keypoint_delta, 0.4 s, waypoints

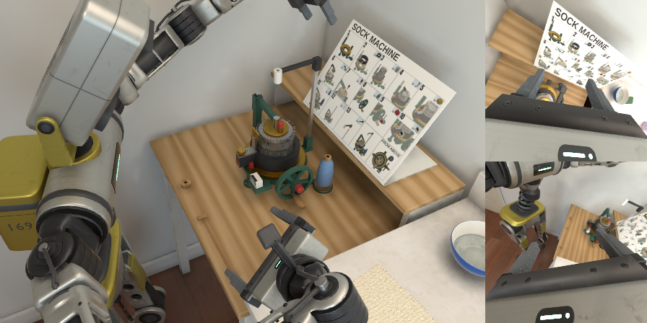R 20 592 426, -42 48 77, 60 -49 64, 110. L 201 559 1129, 53 83 16, 59 -23 -77, 80. Base. Camera 1061, 0 69 72, 100 0 0

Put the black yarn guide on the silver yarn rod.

L500498502503497501503499500 B500500500
